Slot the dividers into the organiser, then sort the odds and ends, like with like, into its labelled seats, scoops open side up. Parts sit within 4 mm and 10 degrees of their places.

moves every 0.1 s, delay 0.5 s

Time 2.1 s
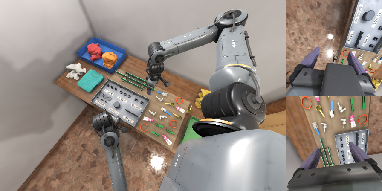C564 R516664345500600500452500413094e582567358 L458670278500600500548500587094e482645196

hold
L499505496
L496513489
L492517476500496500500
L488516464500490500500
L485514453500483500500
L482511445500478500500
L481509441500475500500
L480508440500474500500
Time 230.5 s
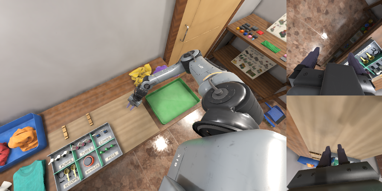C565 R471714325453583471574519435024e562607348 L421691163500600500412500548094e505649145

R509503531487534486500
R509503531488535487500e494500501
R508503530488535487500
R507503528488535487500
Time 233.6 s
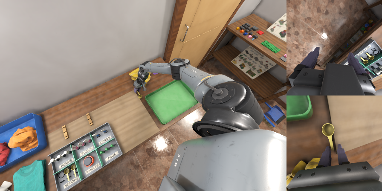C565 R483728368472594482421466449024e548616343 L421691163500600500412500548094e505649145

hold
R500491500
R500481501
R502470502
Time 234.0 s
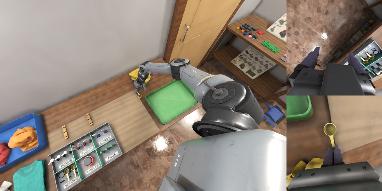C565 R483728368472594482421466449007e548616343 L421691163500600500412500548094e505649145

R503462501
R504454502e523474515
R504449503
R504450503
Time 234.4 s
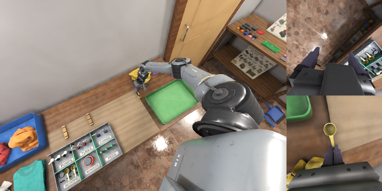C565 R483723368472594482421467449007e551614344 L421691163500600500412500548094e505649145

R504455502
R503464501
R502474501
R501486500
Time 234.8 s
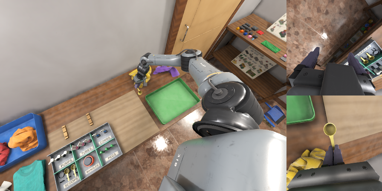C565 R485704369472594483421467449007e562603350 L421691163500600500412500548094e505649145

R500496500
hold
hold
hold
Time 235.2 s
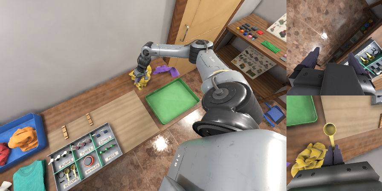C565 R486687370472594482421467449007e568595353 L421691163500600500412500548094e505649145

B502503506
B504509516
B507516528
B510522539
B512528548
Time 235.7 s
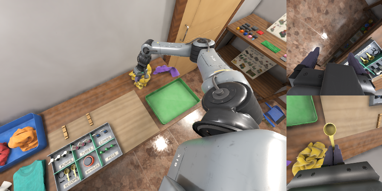C565 R486686370472594482421466449007e568595353 L421691163500600500412500548094e505649145

B514532557
B516536564
B517540570
B517542574
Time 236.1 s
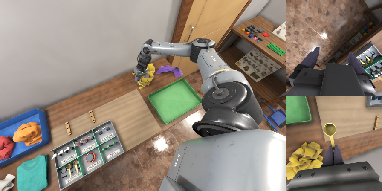C564 R481686369472594481422466447007e559595354 L422691160500600500411500545094e506649143

B517544576
B517544576
B517543575
B517541573
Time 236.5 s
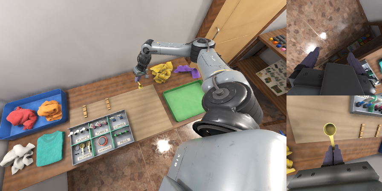C565 R476687359473594481423466445007e553596346 L421691150499600500410500544094e506650133

B516538568
B515535561
B513530553
B511525545
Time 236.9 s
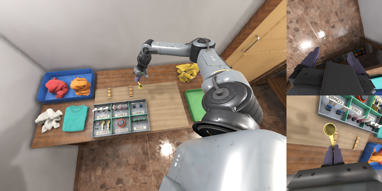C565 R475687358473594481423466445007e552596345 L420691149499600500410499544094e505650132

B508519535
B506513524
B503507512
hold
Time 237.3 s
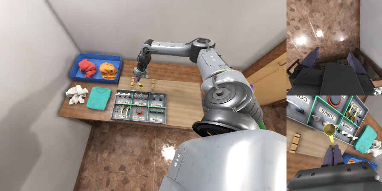C564 R477684374472594482421467448007e556593358 L415688166499600500412499547094e499647148

hold
hold
hold
hold
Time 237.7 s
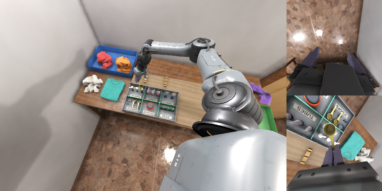C565 R484686368472594482421466449007e566595352 L420690161499600500412500548094e504649144

hold
hold
R498498496501497500500
R496497492503492500500
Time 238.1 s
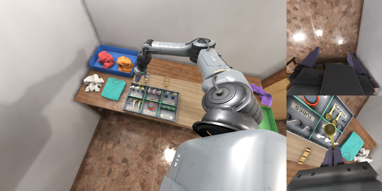C565 R489685366472594482421466449007e571594349 L423690159500600500412500548094e507648141

R493501488506482501500
R491507483509473501500
R489512479511467501500
R488514476512463501500
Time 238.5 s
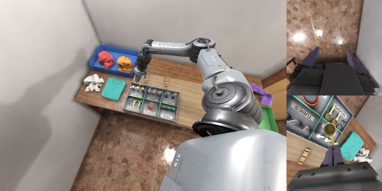C565 R488685365472594482421467448007e571594349 L423690159500600500412500548094e507648141

R486516475512462501500
R485517473511462500500
R484518471510462500500
R485519472509462499500
